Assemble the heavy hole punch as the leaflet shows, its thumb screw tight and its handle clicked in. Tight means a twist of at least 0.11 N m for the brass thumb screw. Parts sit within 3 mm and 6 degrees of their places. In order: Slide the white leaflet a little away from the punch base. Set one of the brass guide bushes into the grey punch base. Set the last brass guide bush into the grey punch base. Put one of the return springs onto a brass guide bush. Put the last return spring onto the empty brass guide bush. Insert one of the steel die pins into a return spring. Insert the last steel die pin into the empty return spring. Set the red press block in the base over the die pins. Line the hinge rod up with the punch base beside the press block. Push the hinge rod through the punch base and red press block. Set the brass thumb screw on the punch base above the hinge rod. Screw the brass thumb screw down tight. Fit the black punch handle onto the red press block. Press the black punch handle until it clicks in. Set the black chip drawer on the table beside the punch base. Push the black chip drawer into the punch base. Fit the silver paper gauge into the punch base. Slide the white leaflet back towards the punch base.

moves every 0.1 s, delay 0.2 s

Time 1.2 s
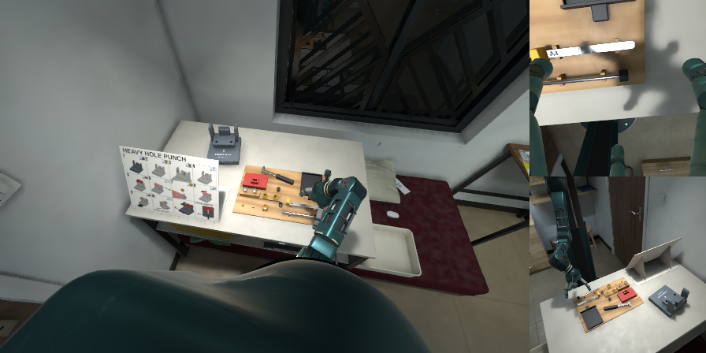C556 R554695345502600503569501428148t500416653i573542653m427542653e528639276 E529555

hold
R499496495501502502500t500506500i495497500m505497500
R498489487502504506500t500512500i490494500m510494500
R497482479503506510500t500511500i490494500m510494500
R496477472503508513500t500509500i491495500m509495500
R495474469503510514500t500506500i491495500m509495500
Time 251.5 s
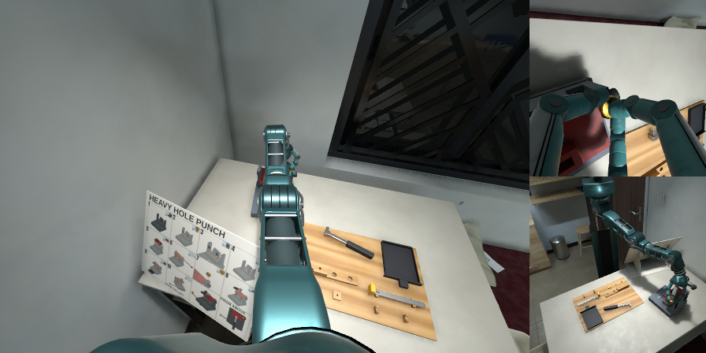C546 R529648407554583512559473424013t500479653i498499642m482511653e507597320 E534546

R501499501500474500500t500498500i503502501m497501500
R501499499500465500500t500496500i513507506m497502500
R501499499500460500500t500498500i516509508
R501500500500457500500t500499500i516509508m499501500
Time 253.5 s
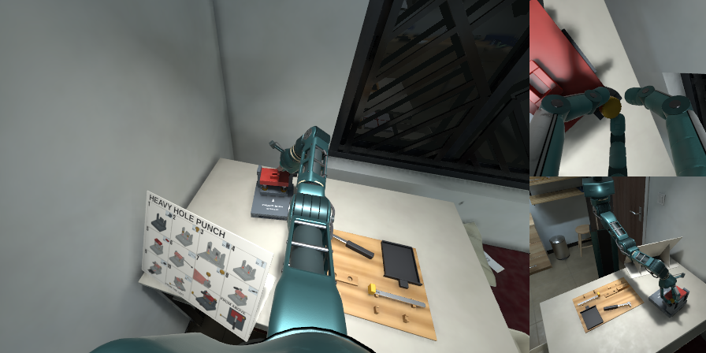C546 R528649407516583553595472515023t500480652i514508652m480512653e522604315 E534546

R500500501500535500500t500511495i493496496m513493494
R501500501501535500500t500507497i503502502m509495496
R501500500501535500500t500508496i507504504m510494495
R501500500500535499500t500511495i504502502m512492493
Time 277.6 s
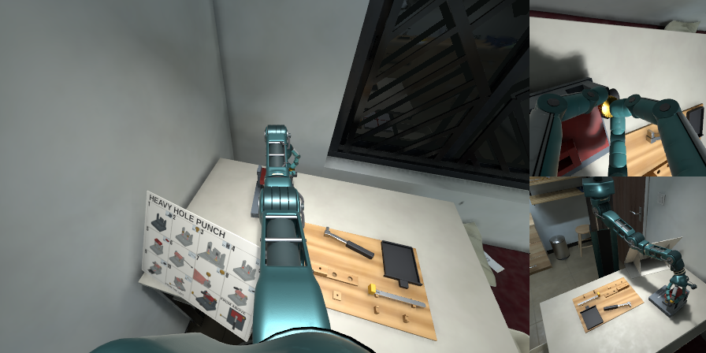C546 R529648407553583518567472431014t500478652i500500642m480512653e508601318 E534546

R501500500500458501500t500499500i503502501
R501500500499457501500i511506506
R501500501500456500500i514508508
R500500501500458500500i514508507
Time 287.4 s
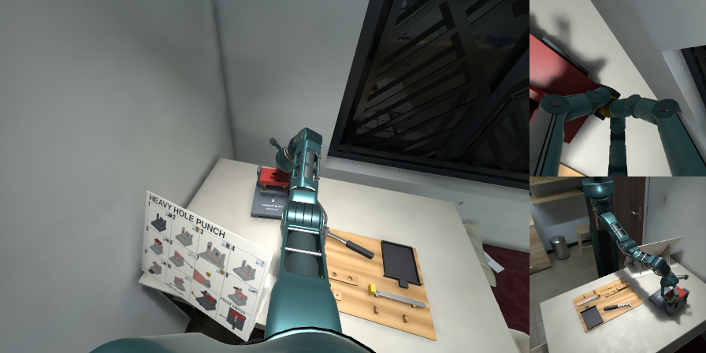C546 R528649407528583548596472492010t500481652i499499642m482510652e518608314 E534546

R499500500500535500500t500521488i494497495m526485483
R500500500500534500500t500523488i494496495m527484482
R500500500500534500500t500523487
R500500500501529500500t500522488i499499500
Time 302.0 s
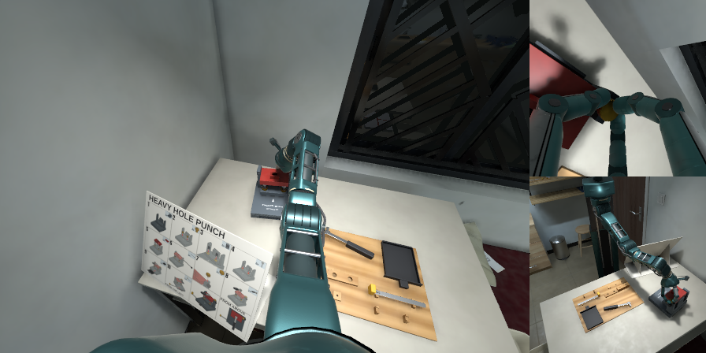C546 R528650408525582551596472498011t500482651i502501644m483510652e519607313 E534546

R498500496499501501500m524484484
Rm524484484
Rm524484484
Rt500514494i494497496m519487489
Rt500505498i498499499m507496497
Rt500499500i501500500m499500500
Rt500499500i501501500
Rt500499499i502501500m499501499
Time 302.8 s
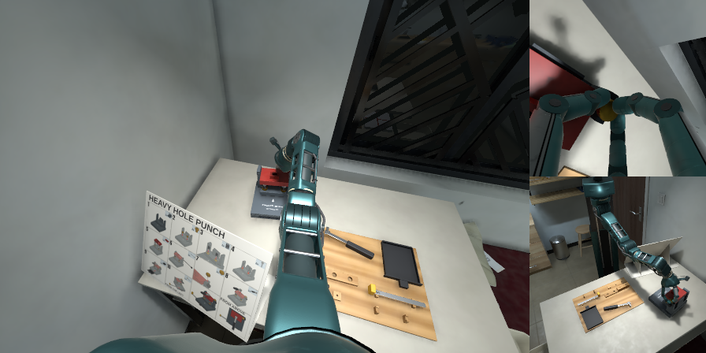C546 R528649408525583550596472497013t500480652i503502645m482511653e519607314 E534546

Rt500498499i502501499m499501499
Rt500497499i503501499m497501499
Rt500497500
Rt500499500m498501500
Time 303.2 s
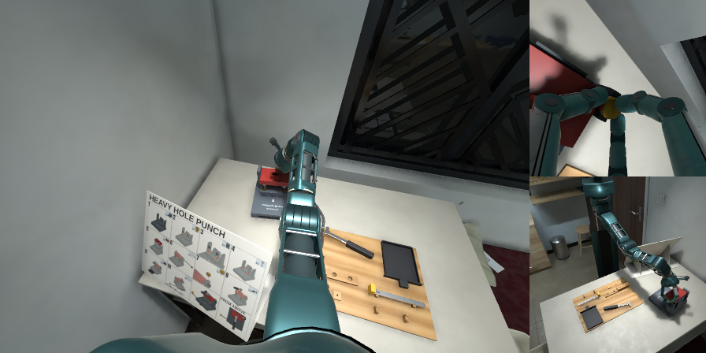C546 R528650407525583550596473497019t500478651i506504645m479512652e519607314 E534546

Rt500500501i506503503m500500501
Rt500499501i510506505
Ri512507506
R501499500t500498501i510506505
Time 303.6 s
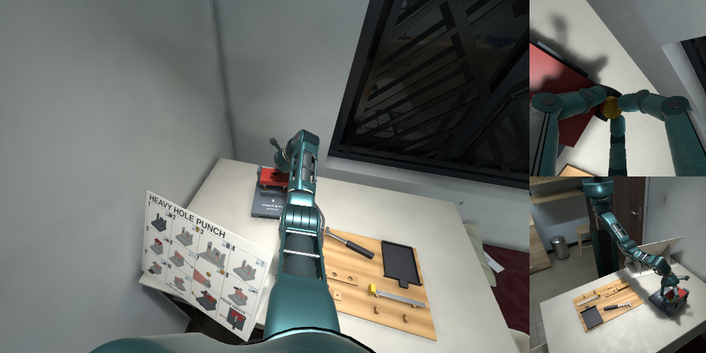C546 R528650407525583550596473497025t500476652i511507647m478513653e519608314 E534546

hold
R500499500
Ri502501501m499500500
R500499500
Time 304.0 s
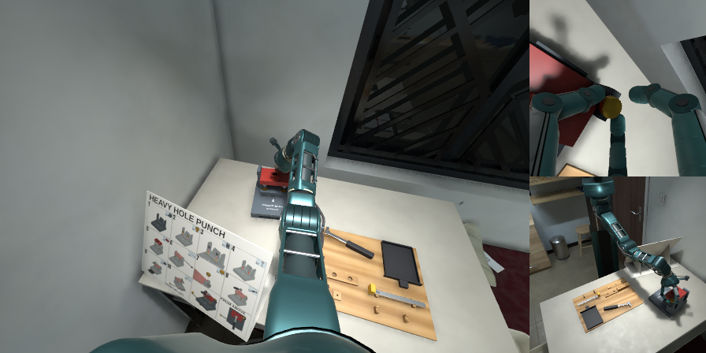C546 R528649407525583550596473497034t500474652i522512652m478513653e519607314 E534546

hold
R500498500
hold
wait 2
R501489498500500501500t500502500i499499500m502499500
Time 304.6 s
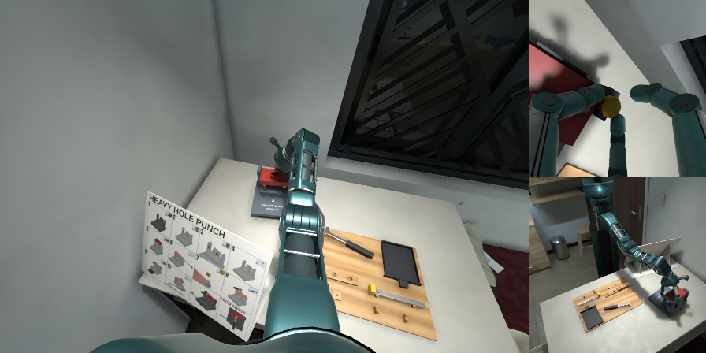C546 R528649407525583550596473497035t500474652i522513653m478513653e519607314 E534546

R503479495500500503500t500506498i492496497m508495497
R510481483500500508500t500502500i498499500m502499500
R516491469499500514500t500503499i495497498m505497498
R519501459499499517500t500510496i488493494m512493494
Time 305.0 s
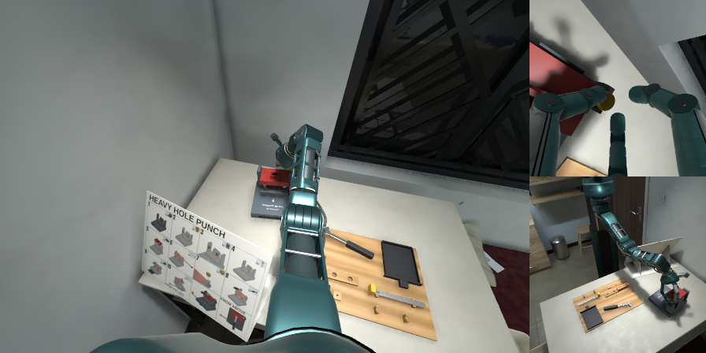C546 R530643404521584550597478497025t500478651i518510651m482510651e522609313 E534546

R519507455500498518500t500501500i499499500m501499500
R516515454501498516500t500505498i493496497m507496497
R512521457502498514500t500495503i507504504m493504504
R508521464502497512500
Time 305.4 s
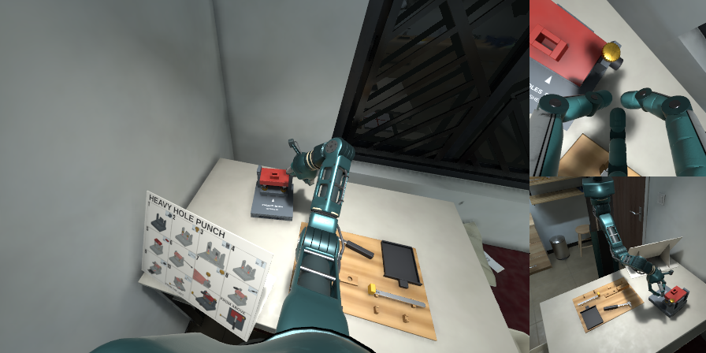C546 R536645386499586551600502499015t500482650i513507650m487507650e531622301 E534546

R505516473501498509500
R503509486500499505500
R501504495
hold
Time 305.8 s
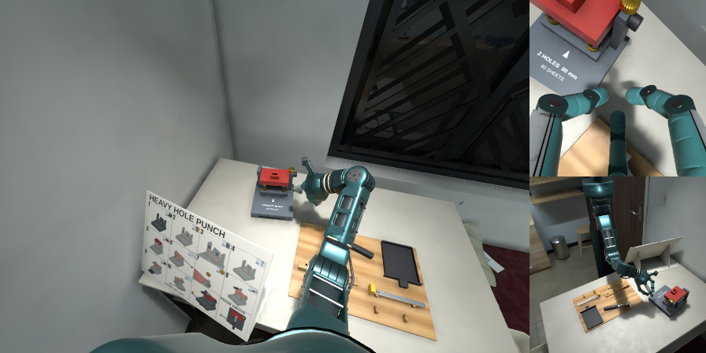C546 R538651375487584553599515502024t500479652i518510652m482510652e534630291 E534546

hold
B499500500
B491500499
B476500499
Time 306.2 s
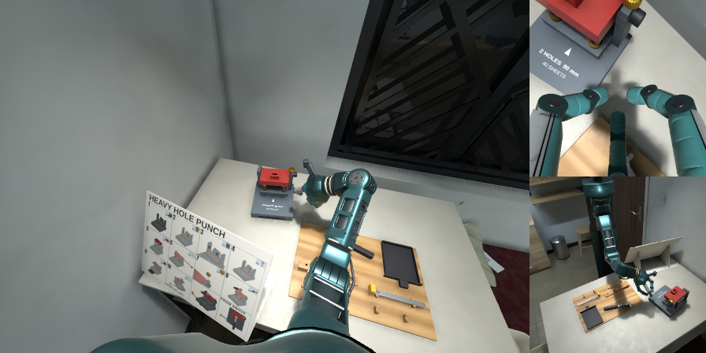C546 R539652374486584552599515502025t500479653i518510652m482510652e534630291 E534546

B460500500
B450500500
B449500500
B456500500
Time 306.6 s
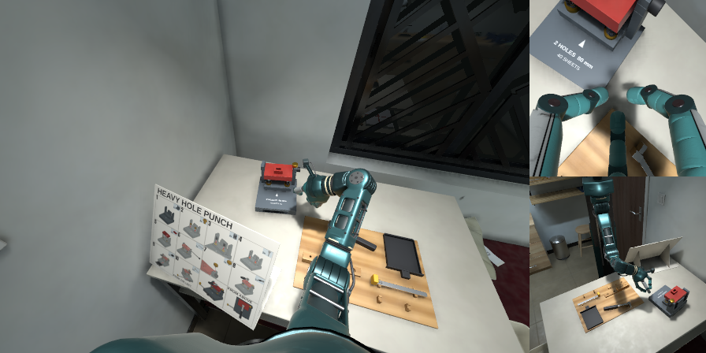C546 R538652374486584552599515502025t500479653i518510652m482510652e534630290 E534546

B468500500
B485500499
B497500495
B501500488
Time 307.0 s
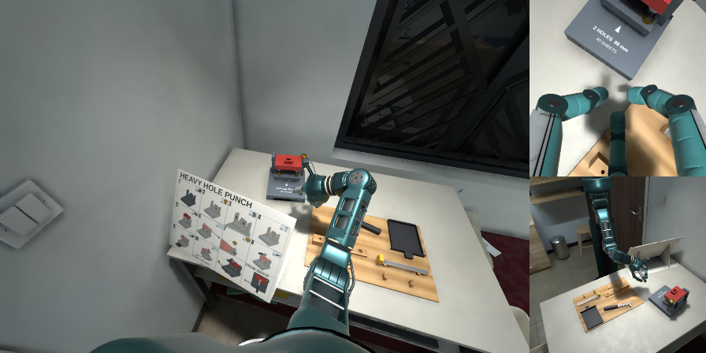C546 R539651375487584553599515502025t500479653i518510652m482510652e535630292 E534546

B501500478
B500500467
R500498498 B500500458
R501499499 B500500450
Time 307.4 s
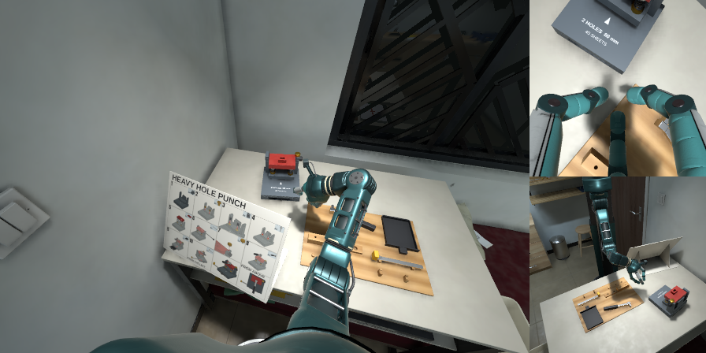C546 R539652374486584552599515502025t500479653i518510652m482510652e534630290 E534546

R502500500 B500500442
B500500435
B500500429
B500500425
